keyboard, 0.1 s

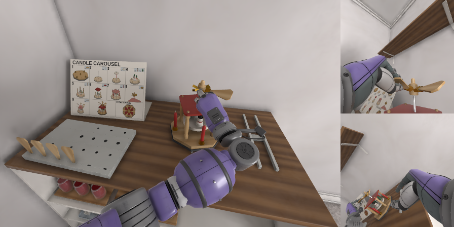R 504 295 184, -87 18 46, 47 -1 88, 15, tips 15 26 125, 15 68 126, 7 43 74, -10 41 66. L 117 264 457, -10 23 97, 52 84 -15, 2, tips 15 -34 125, 24 -50 125, 6 -53 125, -10 -42 57. Base. Head 9 36. Camera 1314, 0 59 81, 100 0 0

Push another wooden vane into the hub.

R> x1 L> z7 thumb 0 2 0 index 0 -3 -1 middle 0 -3 0
